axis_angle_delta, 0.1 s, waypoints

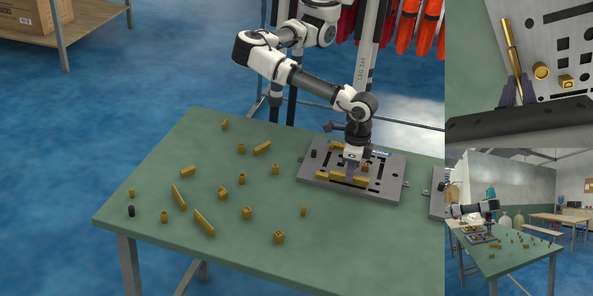R 670 230 49, 0 0 -100, -100 -1 0, 12. Base. Camera 1845 324 927, -76 -31 -57, -39 92 1

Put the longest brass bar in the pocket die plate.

rotation: -0.72 0.47 0.51 0.7; gripper: 0.0
base: -0.1 0.0 0.0
